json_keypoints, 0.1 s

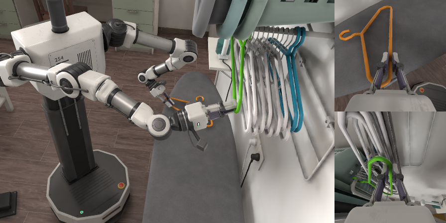R 817 156 1479, 48 84 25, 0 29 -96, 9. L 254 479 898, 80 24 -55, 20 -97 -13, 9. Camera 1129 -423 2043, -51 51 -69, 66 74 6
{"right": {"points": [758.7, 55.4, 1448.5, 816.8, 151.8, 1492.5, 816.7, 160.1, 1464.9]}, "left": {"points": [158.4, 449.8, 964.1, 257.0, 464.9, 895.9, 251.1, 492.9, 899.7]}}

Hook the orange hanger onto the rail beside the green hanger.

{"right": {"points": [758.2, 55.6, 1448.7, 816.3, 153.3, 1488.5, 816.2, 159.2, 1468.9]}, "left": {"points": [157.4, 448.5, 994.3, 255.9, 467.5, 927.7, 251.8, 487.0, 930.3]}}
